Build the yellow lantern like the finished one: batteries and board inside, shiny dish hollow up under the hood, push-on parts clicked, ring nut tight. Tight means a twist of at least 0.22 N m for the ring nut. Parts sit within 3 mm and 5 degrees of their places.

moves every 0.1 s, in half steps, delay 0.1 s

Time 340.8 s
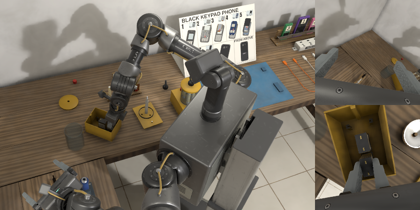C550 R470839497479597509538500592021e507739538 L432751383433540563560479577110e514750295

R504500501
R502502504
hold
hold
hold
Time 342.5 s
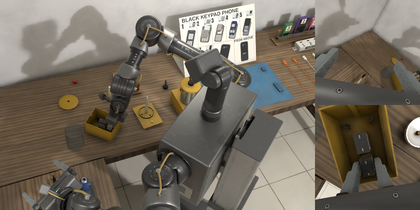C550 R471842498479597509539500592036e506741538 L432751383433540563560479577110e514750295

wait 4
R502476501e507474500
R502450501500498500500
R504430508500496503500
R508432519501492506500
R518450546503484512500
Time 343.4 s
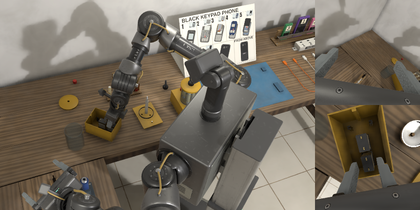C550 R471833499478597509537500593036e510732540 L432751383433540563560479577110e514750295

R527478570507476518500
R535496586507470520500
R536502589506468522500e576510602
R535502586505468524500e592520611
R535502584502468524500e608534613
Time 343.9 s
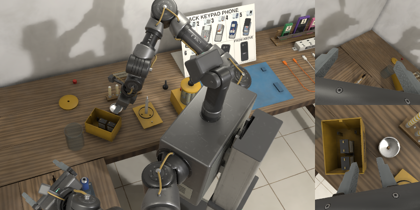C550 R478828516461592506517500599036e526731561 L432751383433540563560479577110e514750295

R536500582502468524500e630550620
R536500582500468523500e653564617
R535502584499468524500e674580608
R535502584496468525500e689586589
R536500582496468525500e690578563
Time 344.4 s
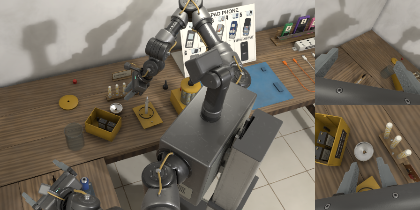C550 R486829535444583494490501600036e563747588 L432751383433540563560479577110e514750295

R539498582495468524500
R537498578495468524500
R535498574496470522500
R527498560496474519500
R520500543496482512500
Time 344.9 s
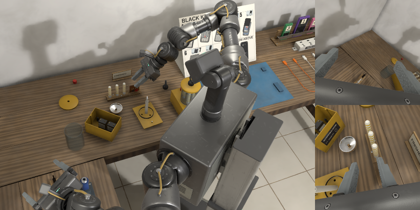C550 R495828554433570476466500594036e599760592 L432751383433540563560479577110e514750295

R510500523498490506500
hold
hold
hold
hold
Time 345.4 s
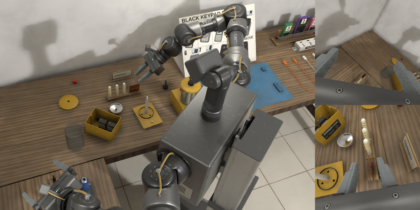C550 R497828558432567470460500592036e602761592 L432751383433540563560479577110e514750295

R495516496500506500500
R488530493499512502500
R483542492497512500500
R482544494
R484540495500502500500
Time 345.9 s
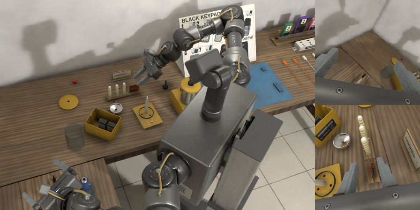C550 R494835557430567474466501594036e598764592 L432751383433540563560479577110e514750295

R488534493
R492520497
hold
R500500500
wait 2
R500500500500500500464
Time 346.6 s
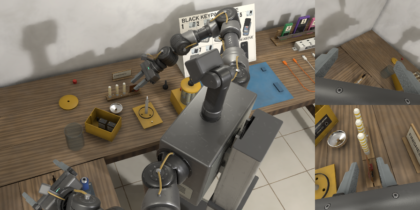C550 R493840556430567474466500594036e595767592 L432751383433540563560479577110e514750295

hold
hold
hold
hold
hold
R500486500e502486501
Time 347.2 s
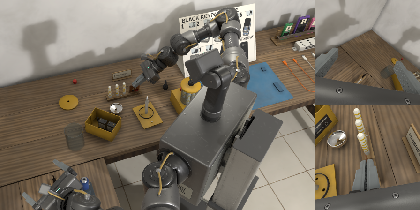C550 R493840556430567474465500594000e595767592 L432751383433540563560479577110e514750295

R501462498e504476501
R500434487500498500500e508466499
R501420466500490500500e501460498
R501416438500480500500
R501420416500472500500
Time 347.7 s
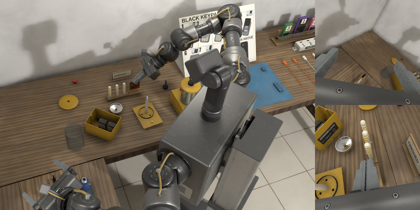C550 R493827552431567471462500592000e596759592 L432751383433540563560479577110e514750295

R493430400501466498500
R481440388500462500500
R463456390500462500500
R447472393498462499500e384468485
R431486398498462499500e367474478
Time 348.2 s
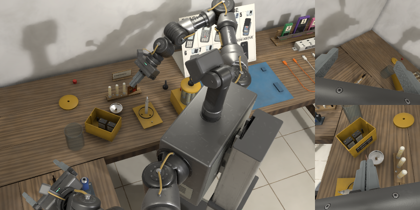C550 R488813528442567454437500578000e578751591 L432751383433540563560479577110e514750295

R423496402500462500500e362482467
R413504412499464502500
R406514429500464500500
R397520451499464502500
R393528470500466500500
